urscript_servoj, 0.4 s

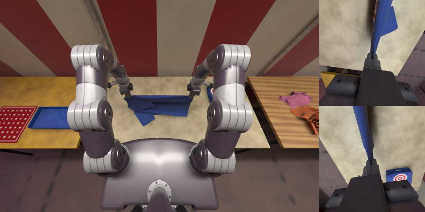R joints 4 35 18 95 0 31 -94, 476 -220 241, 1 0 -100, 100 0 1, 4. L joints 4 36 18 93 0 33 -93, 479 215 239, -1 0 -100, -100 -1 1, 4. Torso joints 857. Base. Head 0 60. Camera 10 0 916, 50 0 -87, 0 -100 0
servoj([0.0757, 0.6162, 0.3181, 1.6512, -0.0005, 0.5432, -1.6415]) # right
rq_move(244) # right
servoj([0.0632, 0.6324, 0.3164, 1.6228, 0.0042, 0.5751, -1.6303]) # left
rq_move(244) # left
set_torso([0.857])
set_base([0.000, 0.000, 0.0000])
set_head([0.0014, 1.0493])

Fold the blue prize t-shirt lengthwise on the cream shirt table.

servoj([0.0794, 0.4939, 0.3183, 1.7497, -0.0013, 0.5715, -1.6442]) # right
rq_move(253) # right
servoj([0.0658, 0.5092, 0.3175, 1.7222, 0.0030, 0.6028, -1.6315]) # left
rq_move(255) # left
set_base([0.000, 0.000, -0.0001])
